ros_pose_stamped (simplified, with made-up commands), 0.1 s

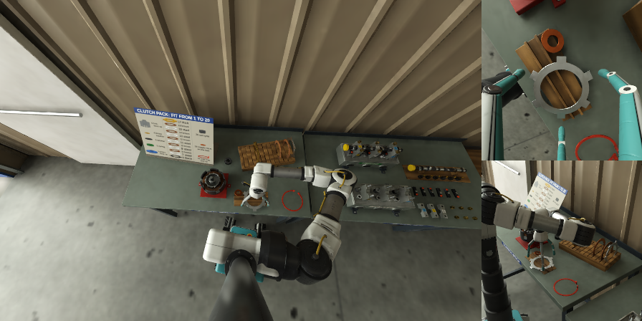R 302 -28 39, 0 0 -100, 66 -75 0, 172, tips 0 -93 199, 80 46 200, -80 46 200. Base. Camera 38 6 1122, 42 9 -91, 20 -98 0
pose: {position: {x: 0.3016, y: -0.0280, z: 0.0391}, orientation: {x: 0.935, y: 0.354, z: 0.000, w: 0.002}}
gripper: {position: 0.1723}
thumb: {thumb_x: 0.0000, thumb_y: -0.0927, thumb_z: 0.1995}
index: {index_x: 0.0801, index_y: 0.0463, index_z: 0.1997}
middle: {middle_x: -0.0801, middle_y: 0.0462, middle_z: 0.1995}
base: {forward: 0.0000, left: 0.0000, turn_left: 0.000}

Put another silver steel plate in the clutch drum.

pose: {position: {x: 0.3012, y: -0.0272, z: 0.0312}, orientation: {x: 0.935, y: 0.354, z: 0.000, w: 0.002}}
gripper: {position: 0.1720}
thumb: {thumb_x: 0.0000, thumb_y: -0.0920, thumb_z: 0.1995}
index: {index_x: 0.0800, index_y: 0.0464, index_z: 0.1998}
middle: {middle_x: -0.0796, middle_y: 0.0465, middle_z: 0.1997}
base: {forward: 0.0001, left: 0.0001, turn_left: 0.000}
